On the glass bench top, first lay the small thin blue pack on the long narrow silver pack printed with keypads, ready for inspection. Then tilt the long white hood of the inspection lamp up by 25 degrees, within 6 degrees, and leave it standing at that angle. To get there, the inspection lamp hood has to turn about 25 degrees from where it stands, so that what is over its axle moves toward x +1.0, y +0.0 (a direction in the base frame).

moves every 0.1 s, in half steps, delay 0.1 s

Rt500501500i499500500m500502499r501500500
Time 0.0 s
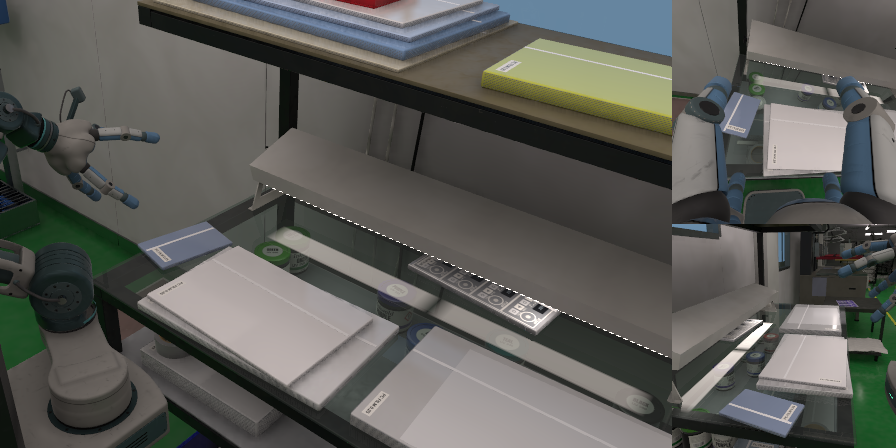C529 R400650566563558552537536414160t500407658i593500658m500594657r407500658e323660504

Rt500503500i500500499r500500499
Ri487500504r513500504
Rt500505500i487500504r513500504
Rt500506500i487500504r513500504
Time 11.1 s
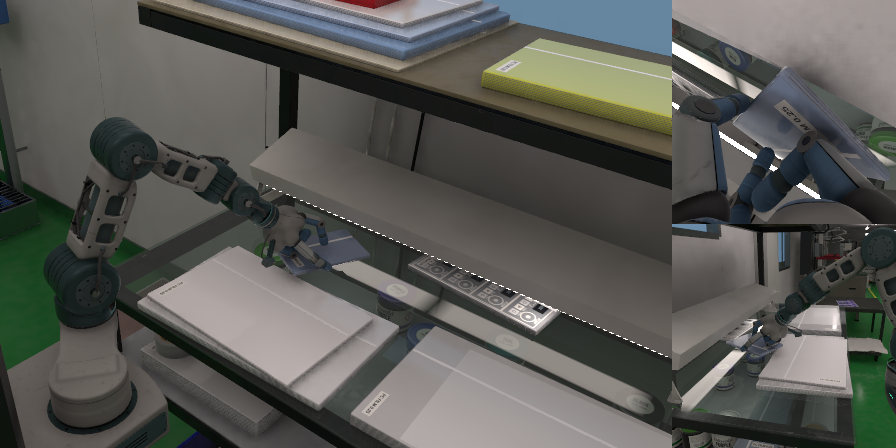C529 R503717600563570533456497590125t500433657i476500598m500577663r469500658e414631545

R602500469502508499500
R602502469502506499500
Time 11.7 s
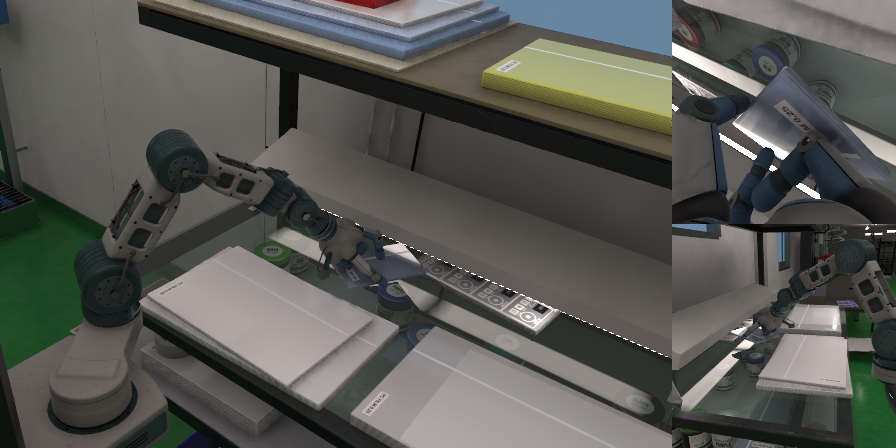C529 R535718590565571528464497593125t500433657i476500598m500577663r469500658e438637545

R599512462502514499500
R598514460502516499500
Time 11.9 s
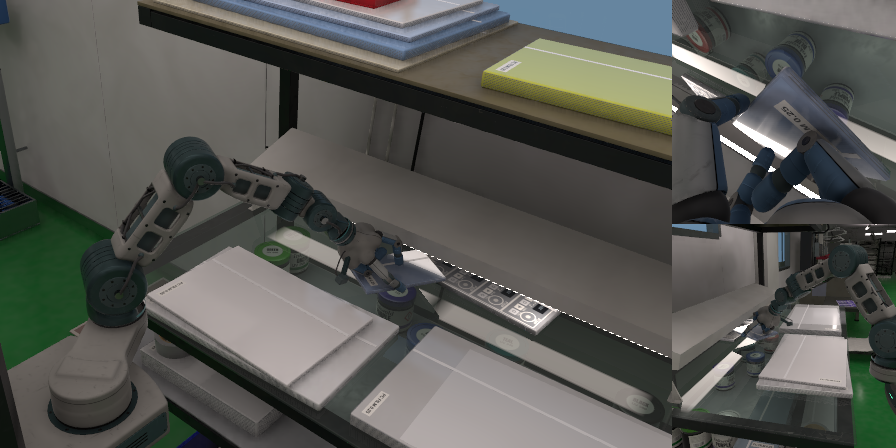C529 R549720585566571524469497595125t500433657i476500598m500577663r469500658e445641545

R595516457501518497500
R586518461501518497500
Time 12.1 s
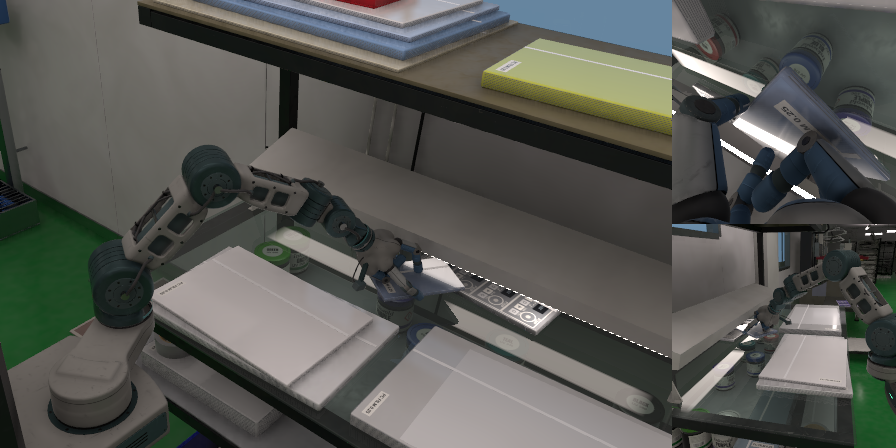C529 R559721580568571520475497597125t500433657i476500598m500577663r469500658e453645545

R569514469501516497500
R549510478500512500500
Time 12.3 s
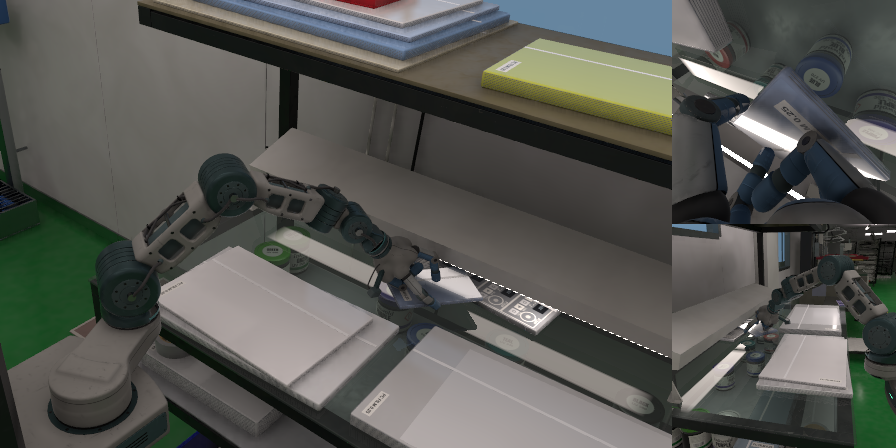C529 R566723577569571516480497598125t500433657i476500598m500577663r469500658e459649545

R524504489
R506500495501502497500
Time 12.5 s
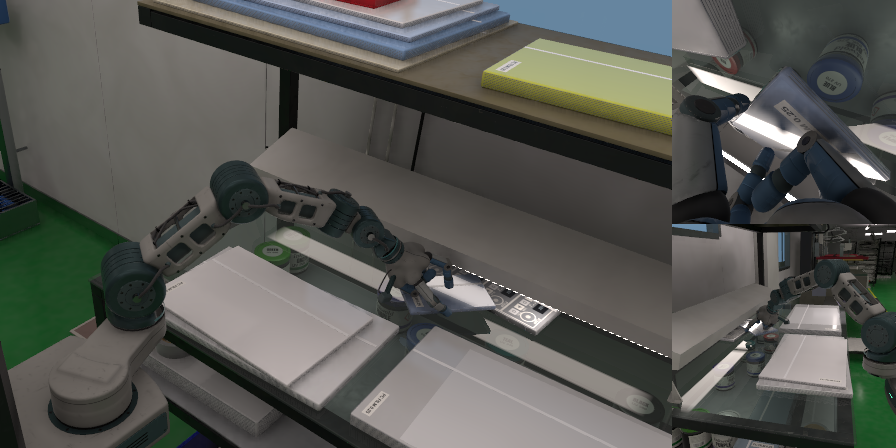C529 R570724575569571514484497599125t500433657i476500598m500577663r469500658e462650545

hold
hold
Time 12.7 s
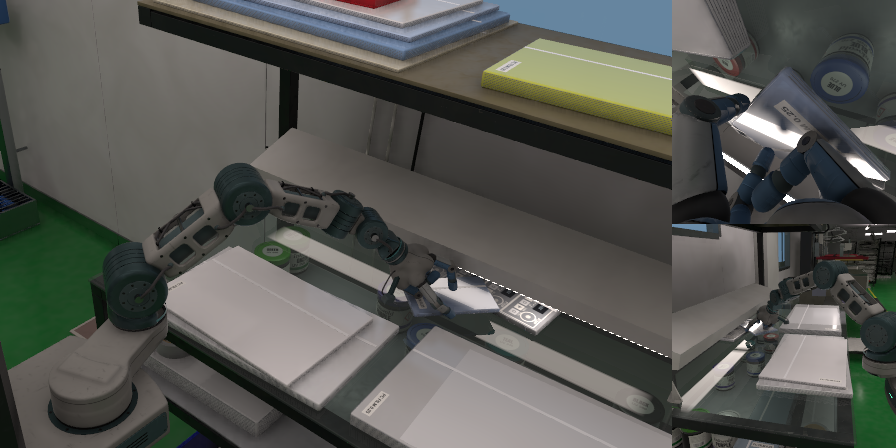C529 R570724575570570514484497599125t500433657i476500598m500577663r469500658e462650545

hold
R501506502503500503500
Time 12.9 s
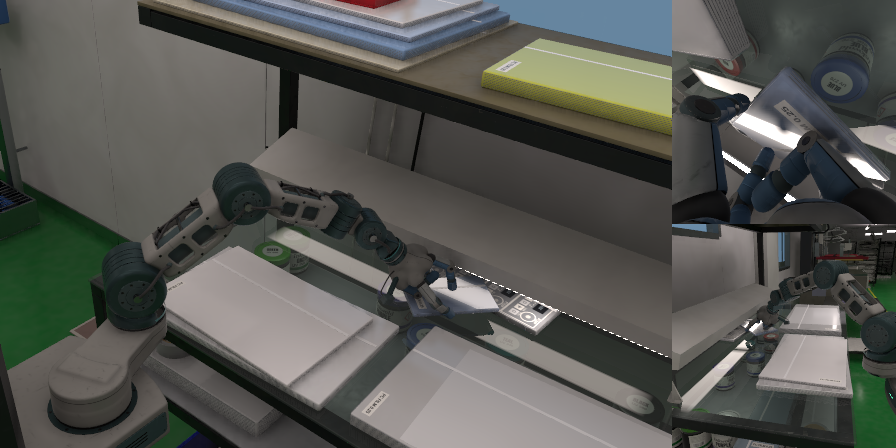C529 R570724575570570514484497599125t500433657i476500598m500577663r469500658e462650545

R502514504506500504500
R503518503507500506500
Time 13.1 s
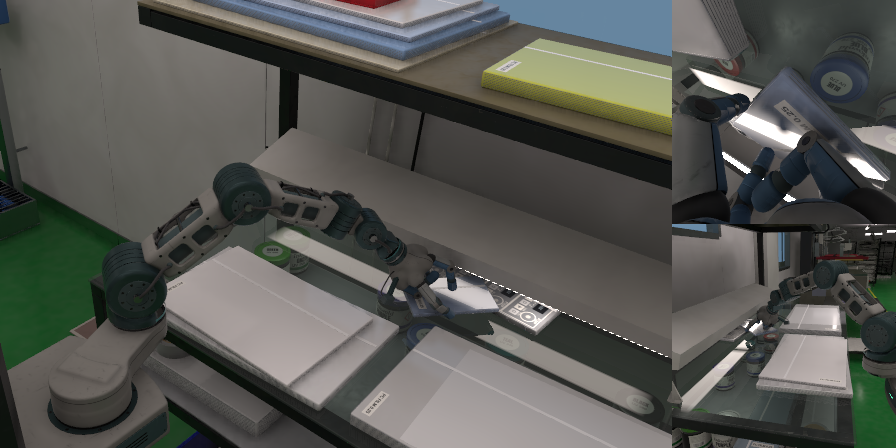C529 R570725575569571515484495599125t500433657i476500598m500577663r469500658e463651545

R503516501506498504500
R502508499
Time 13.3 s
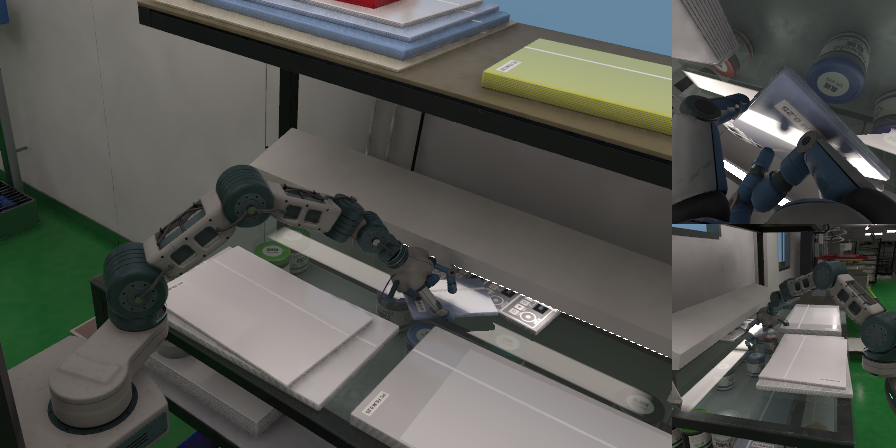C529 R571727576568572516484493598125t500433657i476500598m500577663r469500658e464652544

R499502498503500501500
hold
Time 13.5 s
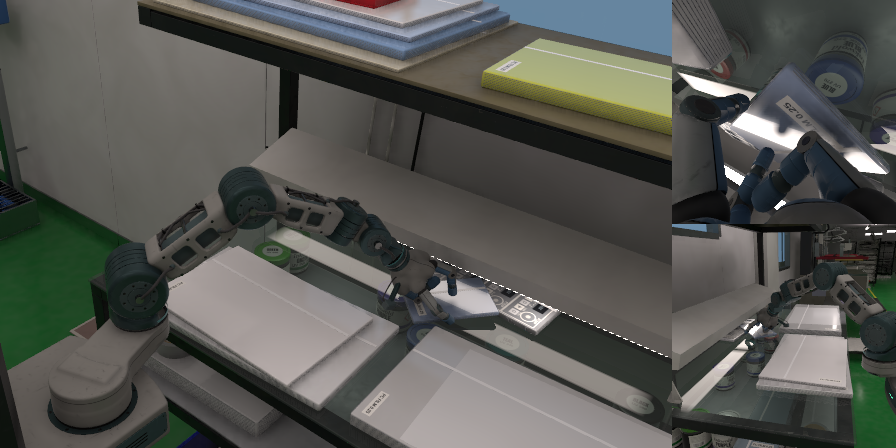C529 R571728576567572518484491598125t500433657i476500598m500577663r469500658e464652544

hold
hold
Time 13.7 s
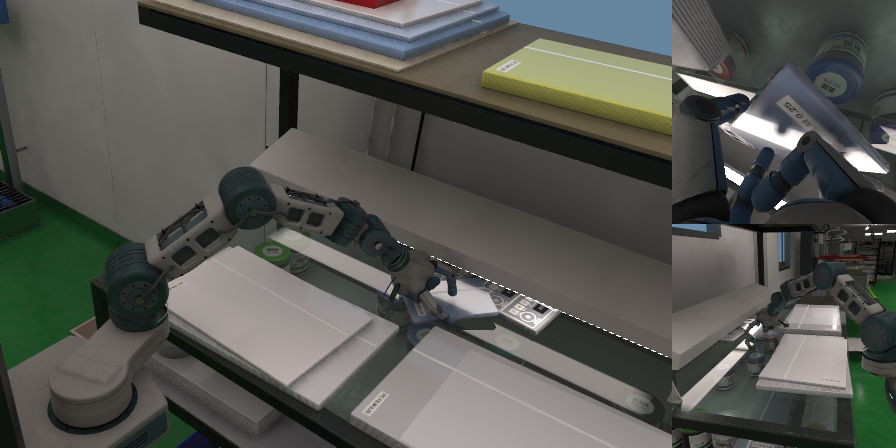C529 R571728575567572518484491598125t500433657i476500598m500577663r469500658e464652544

Rt500487500m500502500
Rt500485499m500513496
Rt500483498
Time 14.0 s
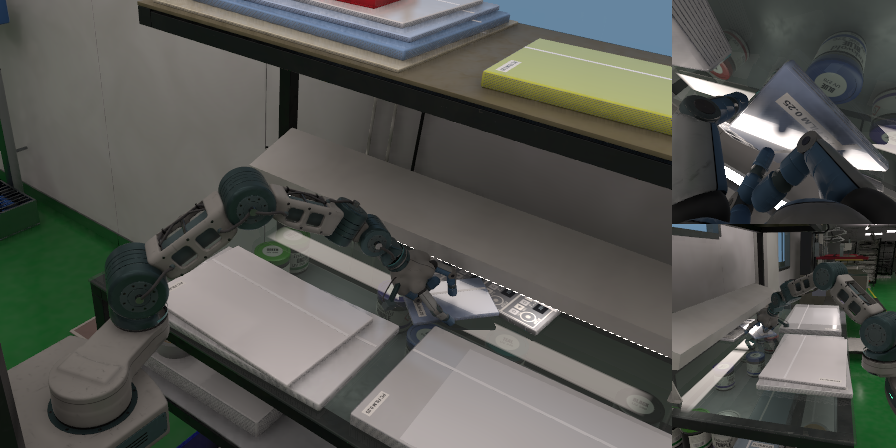C529 R571728576567572518484491598137t500423658i476500598m500579663r469500658e464652544

R500504500t500495499m500513496
Rt500504501m500513495
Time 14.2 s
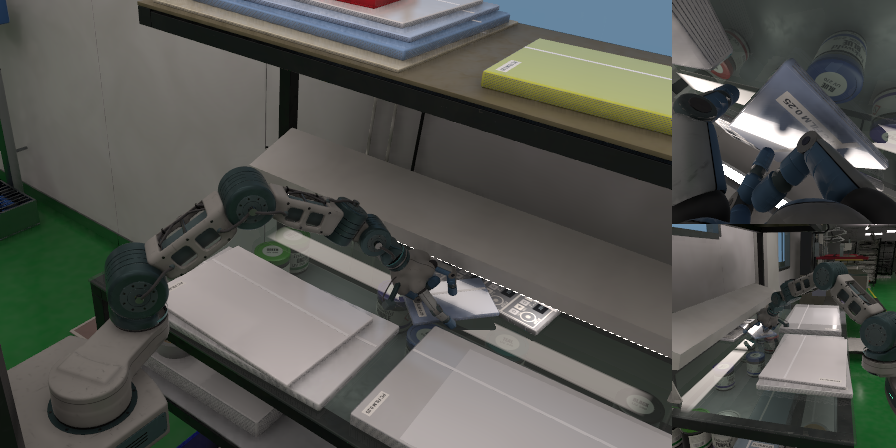C529 R571728576567572518484491598154t500416656i476500598m500589660r469500658e464652544

Rt500507501m500513494
Rm500511495
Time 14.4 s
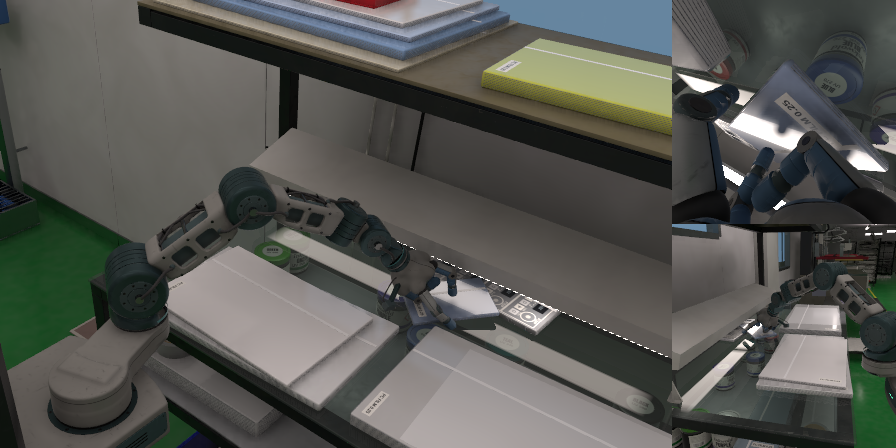C529 R571728576567572518484491598156t500421657i476500598m500596657r469500658e465652544

Rm500510495
Rt500501500m500507496
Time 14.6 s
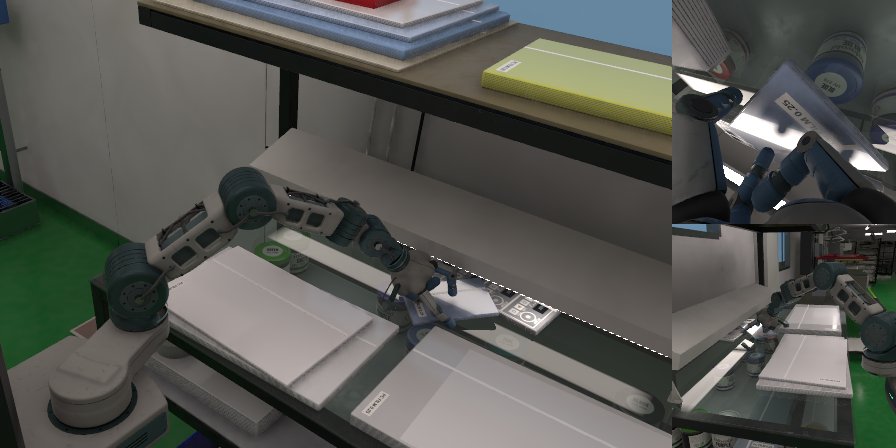C529 R571728576567572518484491598160t500423657i476500598m500602654r469500658e465652544

hold
hold
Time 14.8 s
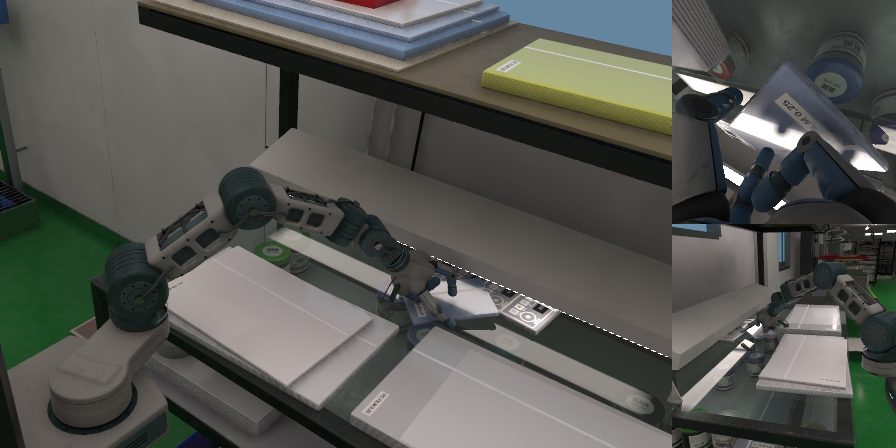C529 R571728576567572518484491598160t500423657i476500598m500606652r469500658e465652544

R499480492495500498500
R497460479489502496500
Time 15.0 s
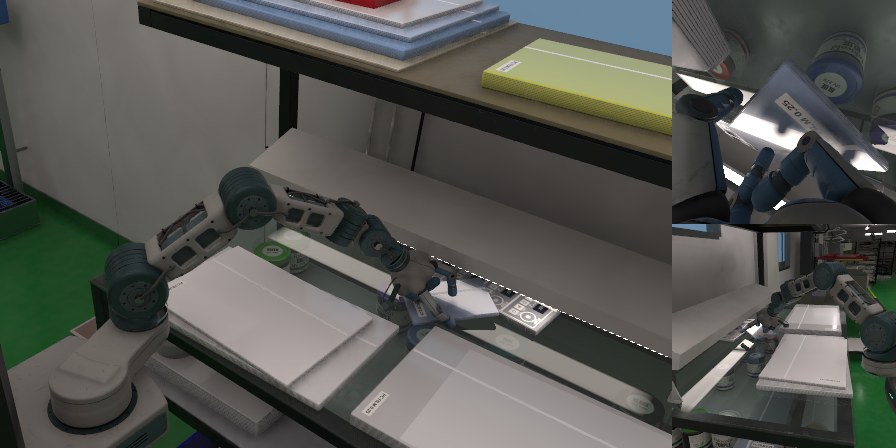C529 R571727575567572517484492598160t500423657i476500598m500606651r469500658e464651544

R496456451484502494500
R495468426480502494500
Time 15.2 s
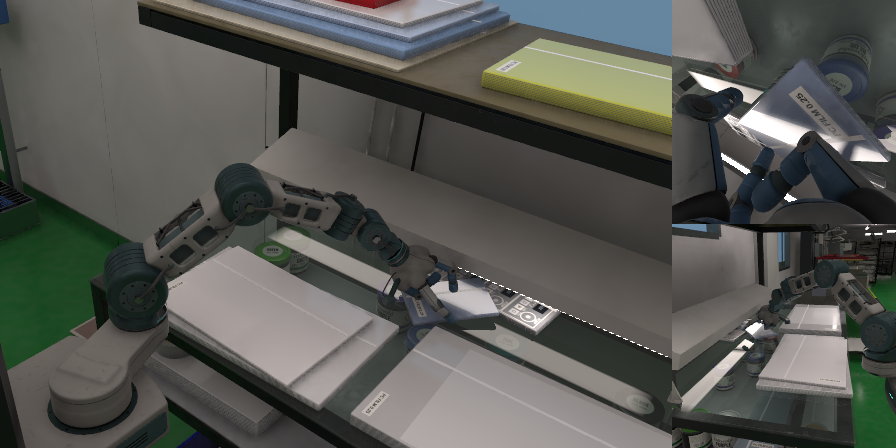C529 R570721568570571511484500599160t500423657i476500598m500607651r469500658e461648543

R495480408479504492500
R493486402478504490500
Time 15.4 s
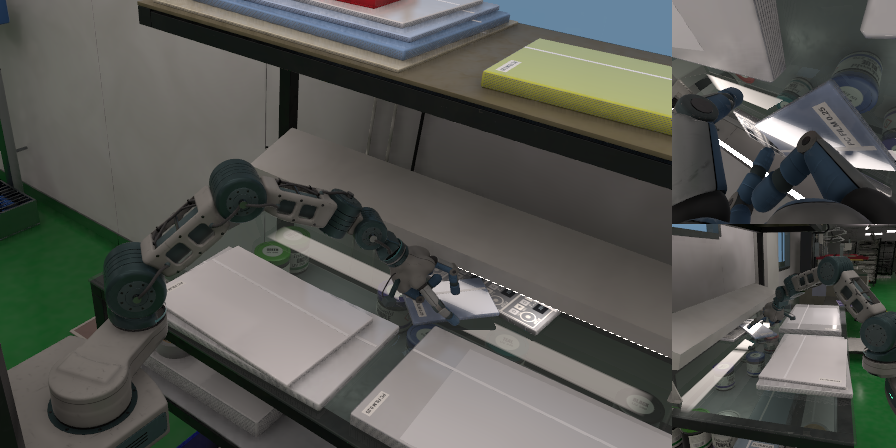C529 R570720561571570506485506599160t500423657i476500598m500607651r469500658e459646541

R492490400476504491500e478486479
R493490398476504491500e482492480
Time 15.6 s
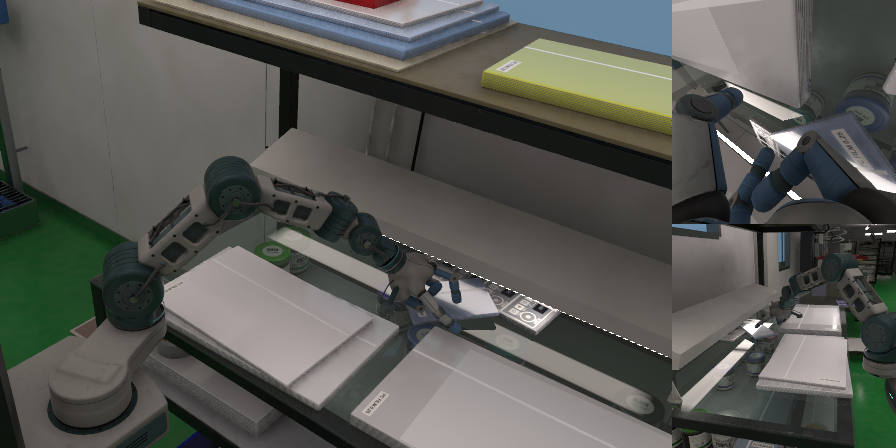C529 R569719550574568500487515598160t500423657i476500598m500607651r469500658e457644538

R492492400476504491500
R492496405478504490500
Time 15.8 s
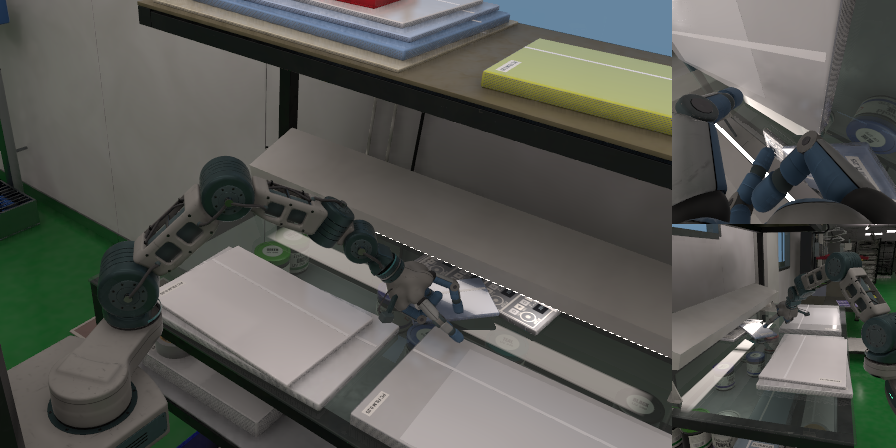C529 R568718539576565493489524597160t500423657i476500598m500607651r469500658e455643536

R495514430481504493500
R497530460487504495500
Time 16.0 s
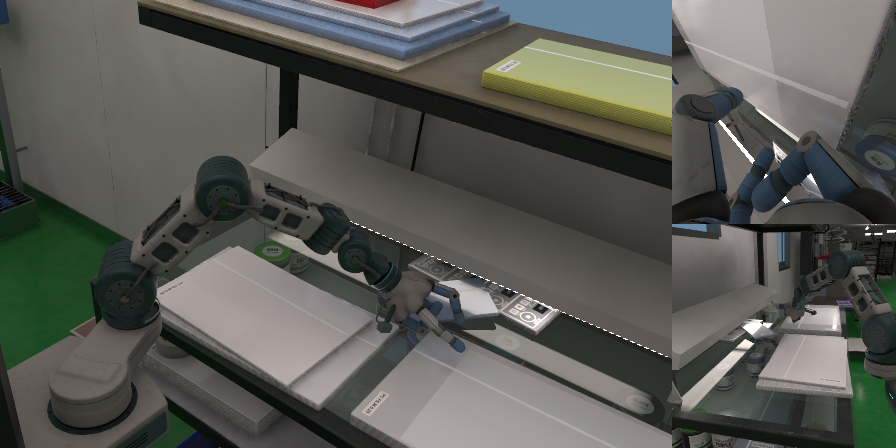C529 R568718531578562488491531595160t500423657i476500598m500607651r469500658e455643534

R495532502492502497500
R489520534498504496500
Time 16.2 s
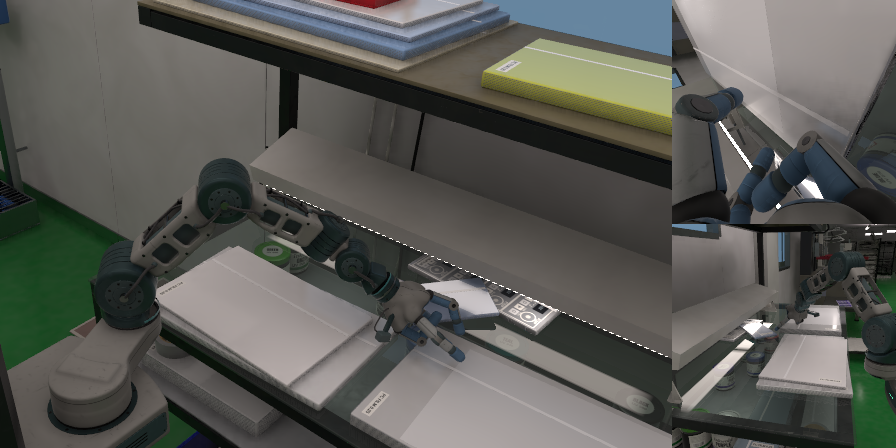C529 R567722530578561485492534594160t500423657i476500598m500607651r469500658e456644535

R485510553503504497500
R484504558503506497500
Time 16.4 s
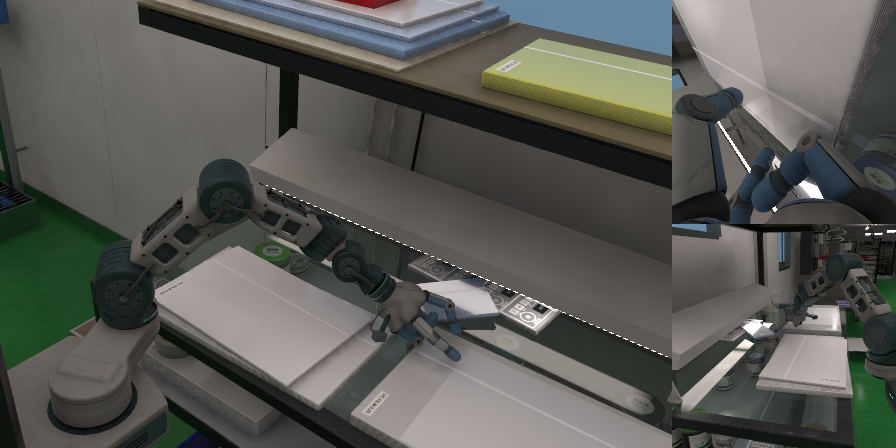C529 R566723535579560485493533594160t500423657i476500598m500606651r469500658e455645538

R488502556503506497500m500502499
R491504559505506496500m500502498
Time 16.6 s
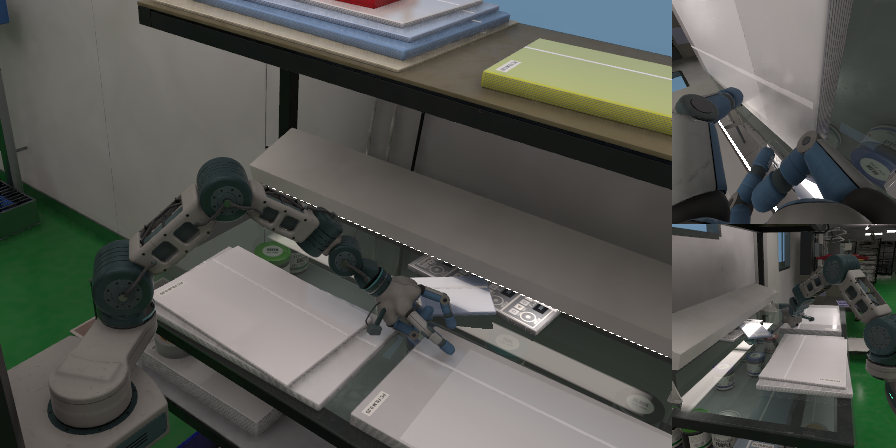C529 R564723541579559484496532595160t500423657i476500598m500606651r469500658e454646542

R497506556505506496500m500504497
R501504556505506496500m500504497
